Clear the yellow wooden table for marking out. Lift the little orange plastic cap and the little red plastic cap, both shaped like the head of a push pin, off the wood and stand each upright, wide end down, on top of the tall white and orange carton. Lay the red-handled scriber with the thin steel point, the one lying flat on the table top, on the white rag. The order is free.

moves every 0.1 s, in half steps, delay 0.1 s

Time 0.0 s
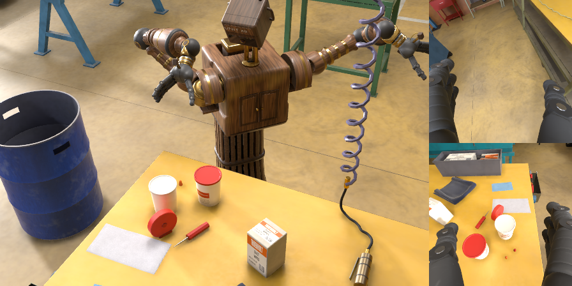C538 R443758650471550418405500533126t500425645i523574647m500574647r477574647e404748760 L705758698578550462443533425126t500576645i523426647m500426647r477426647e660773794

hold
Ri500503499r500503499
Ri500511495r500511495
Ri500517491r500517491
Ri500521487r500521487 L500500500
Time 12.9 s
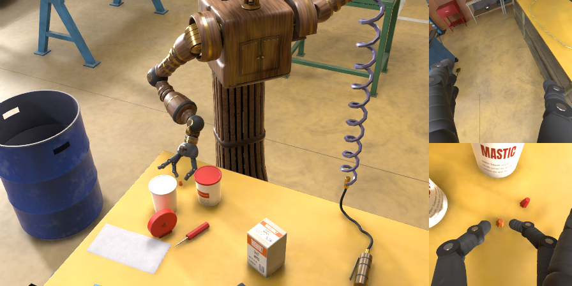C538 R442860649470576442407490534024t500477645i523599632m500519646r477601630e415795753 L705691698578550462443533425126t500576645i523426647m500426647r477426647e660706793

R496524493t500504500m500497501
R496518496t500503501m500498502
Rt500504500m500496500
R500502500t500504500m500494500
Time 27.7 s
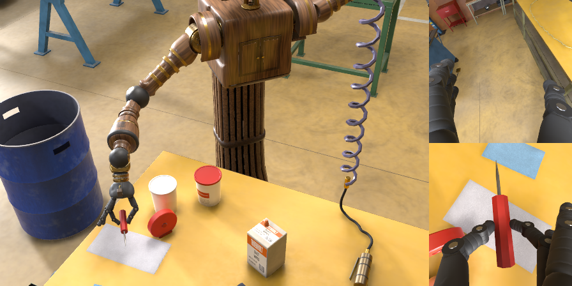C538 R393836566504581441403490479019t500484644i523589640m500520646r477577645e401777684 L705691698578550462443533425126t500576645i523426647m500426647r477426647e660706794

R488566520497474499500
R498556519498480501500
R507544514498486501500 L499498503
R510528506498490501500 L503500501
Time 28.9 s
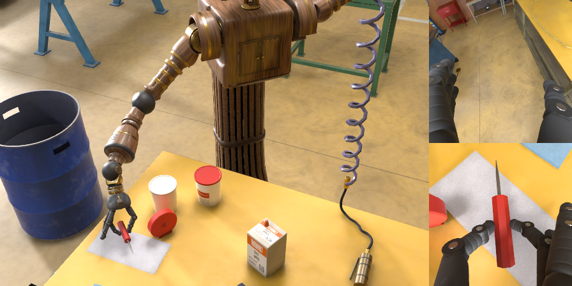C538 R391856569517579441409490460019t500484644i523589640m500520646r477577645e409784680 L705691698578550462443533425126t500576645i523426647m500426647r477426647e660706794

R504540487
R504532489
R502520495
hold
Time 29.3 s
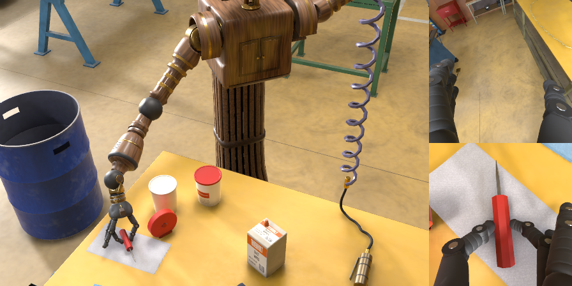C538 R392863567517579441409490460019t500484644i523589640m500520646r477577645e415785674 L705691698578550462443533425126t500576645i523426647m500426647r477426647e660706794

Rt500514494m500479492
R500500500t500505498m500493498
Rt500499500m500501500
Rt500498500m500502500
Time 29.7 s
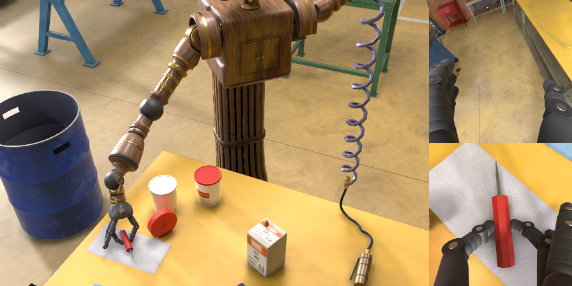C538 R392863567516579441409490461020t500483644i523589640m500521646r477577645e416785673 L705691698578550462443533425126t500576645i523426647m500426647r477426647e660706794

Rt500497500m500502500
Rt500496500m500503500
hold
Rt500495500i500502498r500505498
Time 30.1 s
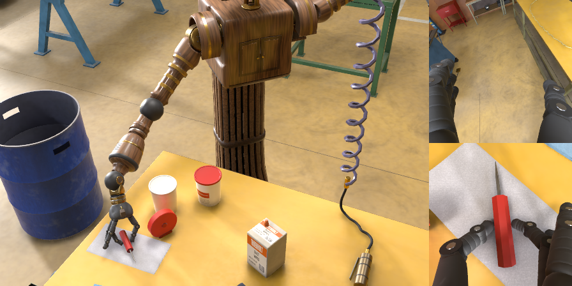C538 R392863566516579441409490461027t500480645i523589640m500524646r477577645e416785673 L705691698578550462443533425126t500576645i523426647m500426647r477426647e660706794

Rt500495500i500506495m500499500r500514492
Ri500509493r500514492
Ri500509493m500499500r500513491
Rr500513491
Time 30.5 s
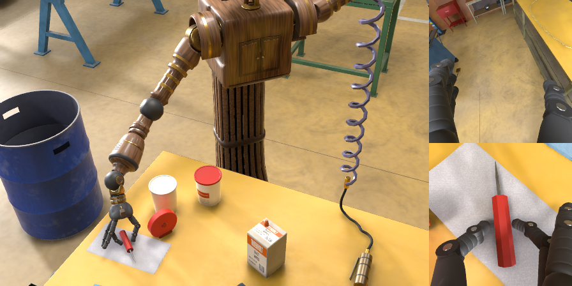C538 R392863566516579441409490461032t500475645i523591639m500524646r477590639e416785673 L705691698578550462443533425126t500576645i523426647m500426647r477426647e660706794

Rt500499500i500511491r500510492
Ri500511491r500507494
hold
Ri500504496r500504496
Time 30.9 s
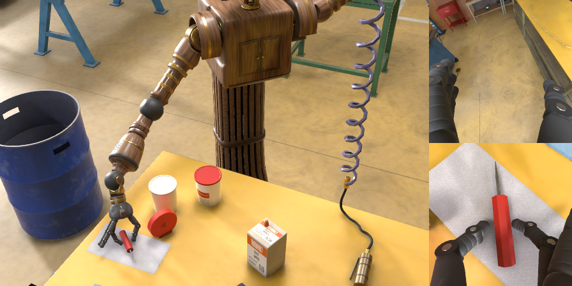C538 R392863567516579441409490461032t500474645i523600631m500524646r477599633e416785673 L705691698578550462443533425126t500576645i523426647m500426647r477426647e660706794

Ri500501499r500504496
hold
R502500499
hold
hold
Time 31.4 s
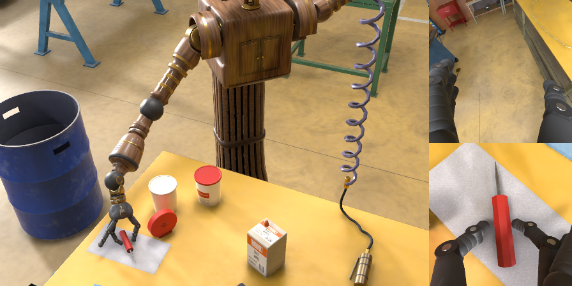C538 R392863566516579441409490461033t500474645i523603629m500524646r477598633e416785673 L705691698578550462443533425126t500576645i523426647m500426647r477426647e660706794

Rr500504496
hold
R497494504497500499500t500499500m500501500
R496486511494502496500r500507494
R492472520490504494500
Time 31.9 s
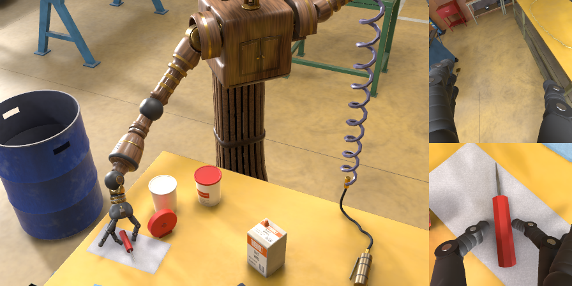C538 R392862567516579440408490461033t500474645i523603629m500525646r477598633e416785674 L705691698578550462443533425126t500576645i523426647m500426647r477426647e660706794

R490456530486504489500r500504496
R492440533480506488500
R494432532477510485500
R498428528477510485500r500504497
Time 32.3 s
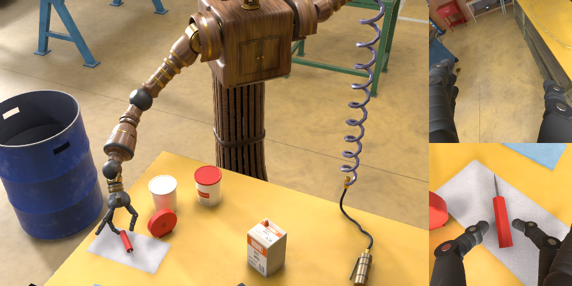C538 R390852573519570431406492467034t500473645i523603629m500525646r477600632e404783688 L705691698578550462443533425126t500576645i523426647m500426647r477426647e660706794

R505432520478512487500r500504496
R510436515478514488500 L501500502
R512452510482512491500r500501499
R511472504489510496500
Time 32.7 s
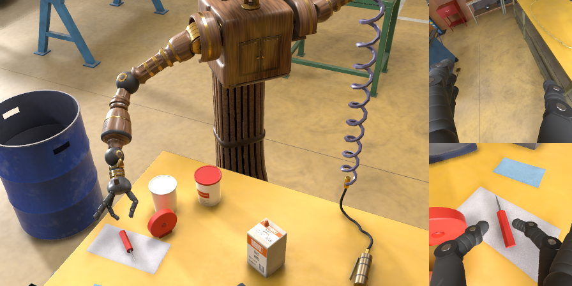C538 R392837577517556419403496476034t500473645i523603629m500525646r477603629e390768700 L705691699578550462443533425126t500576645i523426647m500426647r477426647e660707794

R511484499494508496500
R510486497495506498500 L498500496
R513484498495506498500
R519480497492506497500
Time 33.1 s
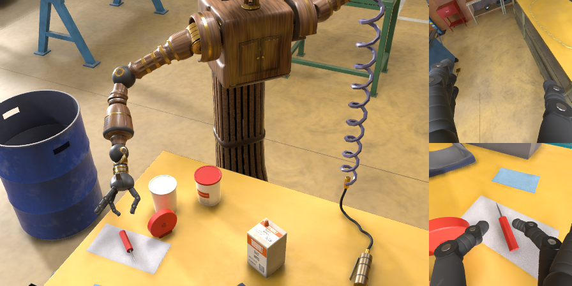C538 R395833576513551415401497483034t500473645i523603629m500525646r477603629e386761701 L705691698578550462443533425126t500576645i523426647m500426647r477426647e660705794

R518480500492506497500
R526480503492510497500
R550476510492520497500
R569476526493528499500
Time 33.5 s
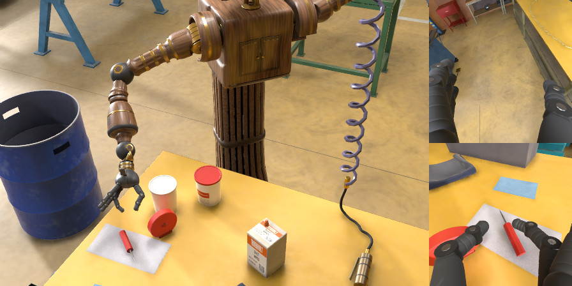C538 R401828577506545411400499492034t500473645i523603629m500525646r477603629e385756701 L705691698578550462443533425126t500576645i523426647m500426647r477426647e660706794

R579478545494530501500
R581480562496530500500
R574482575498528501500
R567484583500526500500
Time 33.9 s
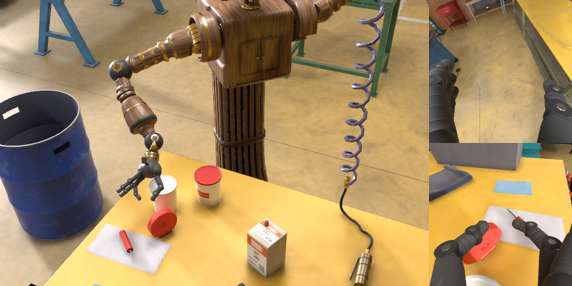C538 R416824588488542410401498512034t500473645i523603629m500525646r477603629e384755702 L705691698578550462443533425126t500576645i523426647m500426647r477426647e660706794

R560486588502524499500
R552488590504522498500
R547492593505522497500
R542496595507524496500
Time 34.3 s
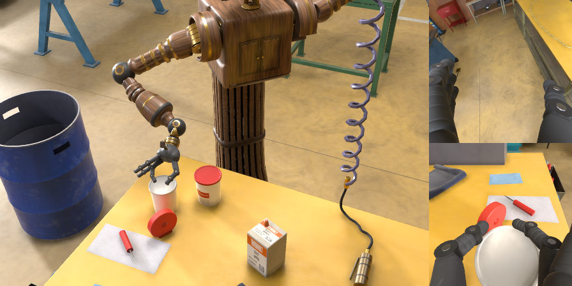C538 R429822608473545415404498529034t500473645i523603629m500525646r477603629e385762710 L705691698578550462443533425126t500576645i523426647m500426647r477426647e660706794

R535500599512526496500
R526510599515528495500 L500498504
R516526593519528493500
R506544578519530493500
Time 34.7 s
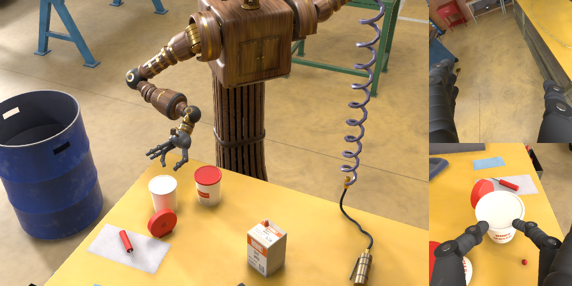C538 R435824633458556429413497550034t500473645i523603629m500525646r477603629e398785733 L705691698578550462443533425126t500576645i523426647m500426647r477426647e660706793

R494566559519530493500 L501500497
R486578543520530495500
R480580531516526496500
R479574524514522497500
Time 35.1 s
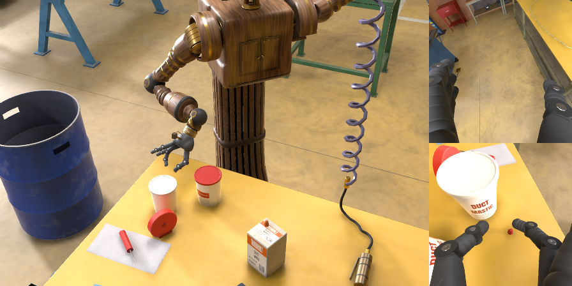C538 R433838642448565445424493565034t500473645i523603629m500525646r477603629e411796743 L705691698578550462443533425126t500576645i523426647m500426647r477426647e660706793

R484554517511516499500
R490534512506510499500
hold
R498502501500502500500
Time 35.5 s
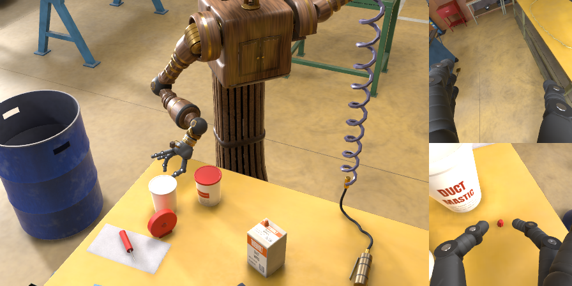C538 R430849646443569456431489572034t500473645i523603629m500525646r477603629e418802745 L705691698578550462443533425126t500576645i523426647m500426647r477426647e660706794

hold
R500500500
R497506499
R494518496
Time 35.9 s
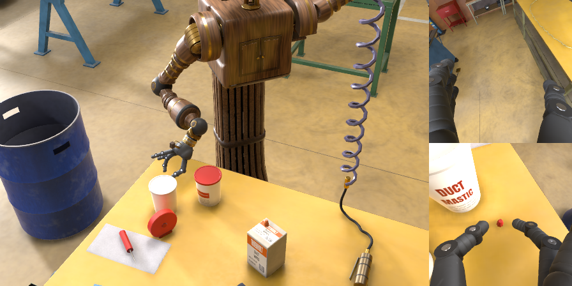C538 R430849646443569456432489572034t500473645i523603629m500525646r477603629e419802745 L705691698578550462443533425126t500576645i523426647m500426647r477426647e660706794

R492532493m500499500
R488544490t500506499i500498502m500491498r500498502
R487546491t500501500i500500499m500499500r500499500
R487540493t500508498i500498501m500489497r500497502
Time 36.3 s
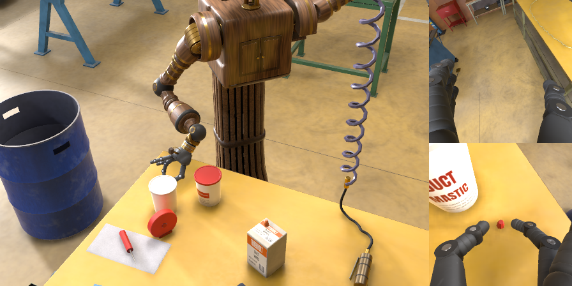C538 R428857644443569456432489572029t500475644i523602630m500521646r477602630e420803744 L705691698578550462443533425126t500576645i523426647m500426647r477426647e660706794

R493530495t500500501i500501499m500501501r500501499
R494524496t500504501m500497501
R495516498t500503501i500504496m500499502
R497506499t500504500m500497500
